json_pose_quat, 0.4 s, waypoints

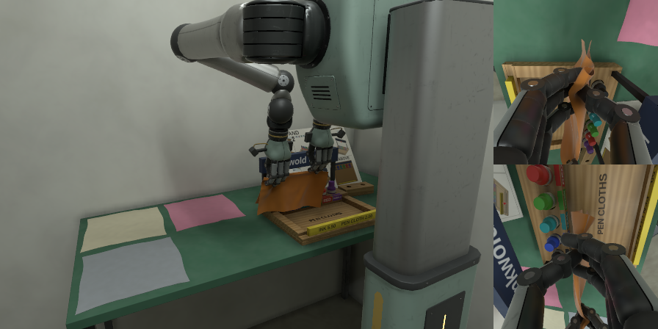R 361 -97 191, 18 0 -98, -98 0 -18, 0, tips 0 -1 140, 23 -8 142, 0 9 150, -23 1 142. L 358 72 173, 19 0 -98, 98 -2 19, 0, tips 0 10 143, 23 1 144, 0 -6 149, -23 5 144. Base. Camera -478 554 490, 88 -41 -26, -43 -90 -3
{"right": {"position": [0.361, -0.097, 0.191], "rotation": [0.064, -0.703, 0.706, -0.062], "gripper": 0.000, "thumb": [0.000, -0.001, 0.140], "index": [0.023, -0.008, 0.142], "middle": [0.000, 0.009, 0.150], "ring": [-0.023, 0.001, 0.142]}, "left": {"position": [0.358, 0.072, 0.173], "rotation": [0.064, 0.711, 0.697, 0.069], "gripper": 0.000, "thumb": [0.000, 0.010, 0.143], "index": [0.023, 0.001, 0.144], "middle": [0.000, -0.006, 0.149], "ring": [-0.023, 0.005, 0.144]}, "base": [0.000, 0.000, 0.000]}

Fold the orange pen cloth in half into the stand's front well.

{"right": {"position": [0.371, -0.151, 0.188], "rotation": [0.071, -0.702, 0.705, -0.067], "thumb": [0.000, 0.008, 0.135], "index": [0.023, -0.007, 0.141], "middle": [0.000, -0.011, 0.141], "ring": [-0.023, 0.002, 0.142]}, "left": {"position": [0.363, 0.016, 0.171], "rotation": [0.070, 0.710, 0.697, 0.073], "thumb": [0.000, 0.001, 0.139], "index": [0.023, 0.002, 0.144], "middle": [0.000, 0.008, 0.143], "ring": [-0.023, 0.007, 0.143]}}
